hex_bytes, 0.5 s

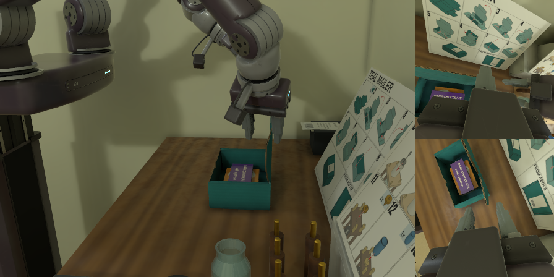R 99 224 703, 13 86 50, 93 7 -37, 44. L 130 133 812, 69 66 -30, -17 -25 -95, 0. Base. Camera 1225, -1 31 95, 100 4 0

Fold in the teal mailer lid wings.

83182283180080080088088D8078CE81D7EE7DBFFF800800800
